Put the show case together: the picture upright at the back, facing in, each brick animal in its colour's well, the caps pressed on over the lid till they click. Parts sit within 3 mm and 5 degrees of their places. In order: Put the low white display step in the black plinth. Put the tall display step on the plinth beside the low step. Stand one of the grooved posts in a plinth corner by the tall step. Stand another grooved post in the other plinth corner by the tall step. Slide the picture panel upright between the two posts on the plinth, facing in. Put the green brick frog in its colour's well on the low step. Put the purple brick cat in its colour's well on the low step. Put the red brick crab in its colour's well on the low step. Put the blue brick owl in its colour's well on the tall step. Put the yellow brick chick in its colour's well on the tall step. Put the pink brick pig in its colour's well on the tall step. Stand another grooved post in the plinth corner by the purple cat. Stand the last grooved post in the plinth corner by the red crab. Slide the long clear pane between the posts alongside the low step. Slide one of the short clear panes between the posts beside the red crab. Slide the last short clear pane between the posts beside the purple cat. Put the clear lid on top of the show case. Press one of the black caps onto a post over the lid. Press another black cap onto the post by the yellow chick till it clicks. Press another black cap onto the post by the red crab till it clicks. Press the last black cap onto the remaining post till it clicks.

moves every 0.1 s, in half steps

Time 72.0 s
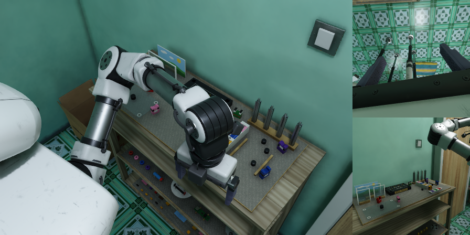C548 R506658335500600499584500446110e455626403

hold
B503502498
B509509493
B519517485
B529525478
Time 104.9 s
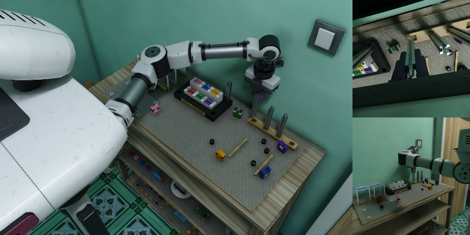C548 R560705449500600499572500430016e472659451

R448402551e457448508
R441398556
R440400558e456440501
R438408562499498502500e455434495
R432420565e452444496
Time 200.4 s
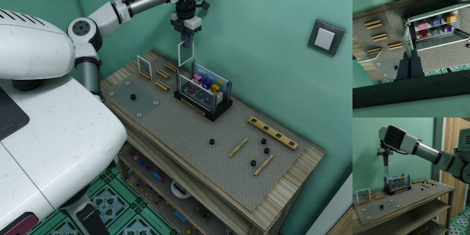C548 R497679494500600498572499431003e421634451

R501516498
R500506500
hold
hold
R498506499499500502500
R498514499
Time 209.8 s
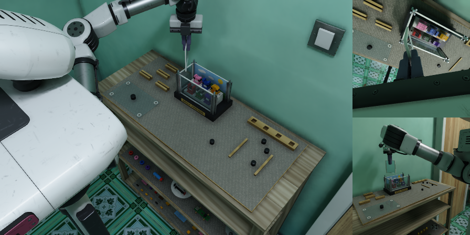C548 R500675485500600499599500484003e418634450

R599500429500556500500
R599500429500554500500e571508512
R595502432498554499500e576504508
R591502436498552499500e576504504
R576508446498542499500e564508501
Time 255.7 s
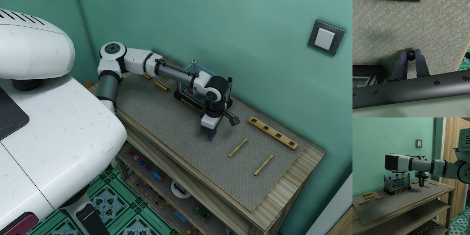C548 R520727425500600499452499413017e437662459

R488400558e465448492
R489394565e466450490
R487392568e469454490
R487394573
R484412585
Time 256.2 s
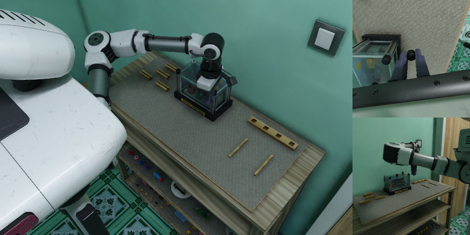C548 R516697444500600499451499413017e429650457

R481436599502498501500
R479464615e480492495
R476486624e485500498
R476496629500500500500e495508502
R476500629e501512503
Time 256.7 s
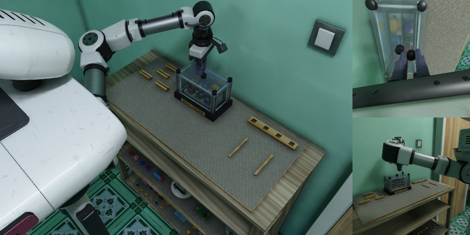C548 R510690475500600498452498412017e425648456

R477504627e510510503
R479508623e519508504
R482516607e525508505
R485522583
R491528548
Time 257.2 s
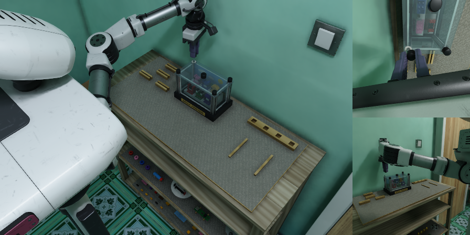C548 R505693501500600498452498412017e429651457

R497530521
R502520505
hold
hold
hold
R500508500500498500500
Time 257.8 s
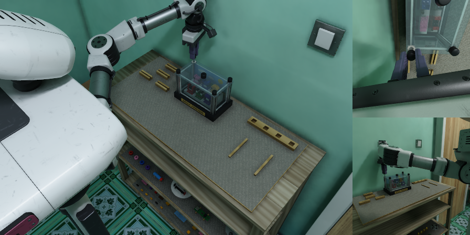C548 R505696503500600499452499412017e430653458

R500514500502498501500
R500516500
R500514500
R500514500
R500514500
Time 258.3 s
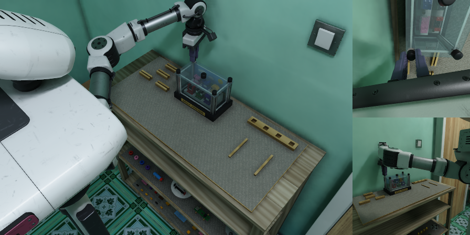C548 R505700503499600499453499412017e429655458

R500510500
hold
hold
R500510500
R500516500
R500522500
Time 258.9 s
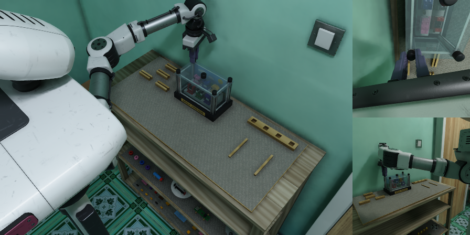C548 R505701503499600500453500412017e429656458

R500526500
hold
R499526502
hold
hold
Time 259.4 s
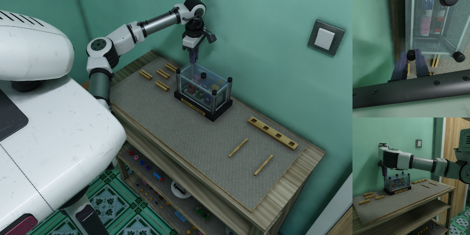C548 R505702503500600500453500412017e429657458

hold
R500514500e500498500
R500506500
R500500500
R500496500
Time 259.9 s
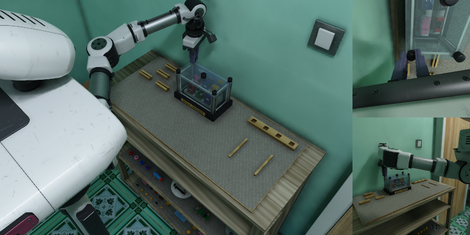C548 R505702503499600500453499412017e429656458

hold
hold
R500500500
R500504500
hold
hold
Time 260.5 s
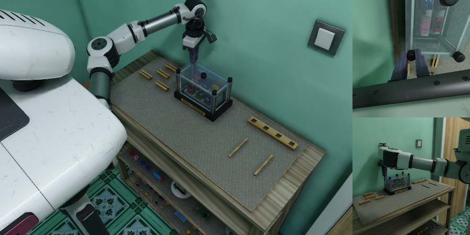C548 R505702503499600500453499412017e429656458

R500502500500500500510
R500502500500500500506
hold
hold
hold
hold
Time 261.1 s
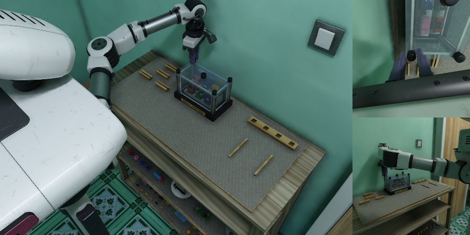C548 R505702503499600500453499412023e429656458

hold
hold
R500484500
R498466499
R496450495
R488444489e492468493
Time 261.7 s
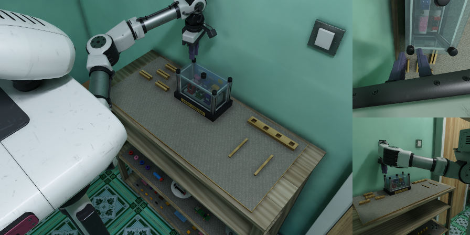C548 R505694502499600500453499412023e429653458

R471442470e463468488
R454444451500500500527e440470485
R446454445e432476483
R450464449500500500500e441480483
R466476463
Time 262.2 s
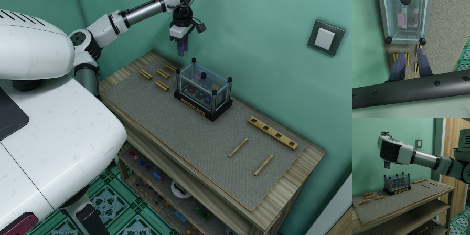C548 R494683491500600501453500412023e416646454

R479486477498500499500
R490492490
hold
R500500500
hold
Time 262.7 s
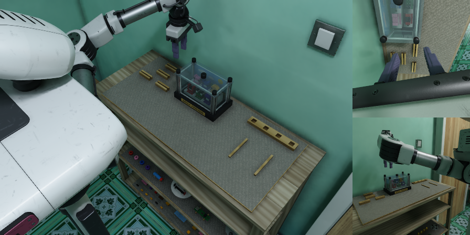C548 R491681488500600500453500412050e412645453

hold
hold
hold
hold
hold
